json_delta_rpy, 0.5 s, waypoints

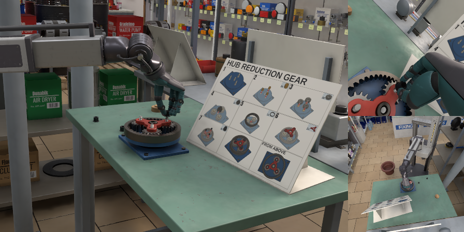R 741 235 109, 1 0 -100, 67 74 0, 7, tips 16 37 122, 22 63 123, 4 55 122, -12 54 120, -28 56 107. Base. Camera 982 -986 480, -17 94 -30, 98 19 5

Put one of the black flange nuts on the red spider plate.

{"arm": {"position": {"x": 0.4, "y": -2.0, "z": -4.0}, "rotation": {"roll": 1.3, "pitch": -1.1, "yaw": 0.0}, "grip": 0.00, "thumb": {"thumb_x": 1.4, "thumb_y": 14.1, "thumb_z": -5.4}, "index": {"index_x": -0.9, "index_y": -11.5, "index_z": -3.0}, "middle": {"middle_x": 0.4, "middle_y": -3.1, "middle_z": -2.1}, "ring": {"ring_x": 0.0, "ring_y": -0.1, "ring_z": 0.0}, "little": {"little_x": 0.2, "little_y": 0.5, "little_z": 0.0}}, "base": {"forward": -0.2, "left": 0.1, "turn_left": 0.0}}
